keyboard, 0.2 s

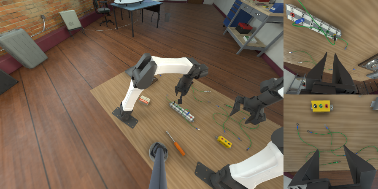R 560 519 217, -1 100 2, -81 -1 58, 75. L 256 529 388, 15 97 22, -85 1 53, 22. Camera 637, 0 80 60, 100 0 0

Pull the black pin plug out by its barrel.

L> a2 r1 w1 q2
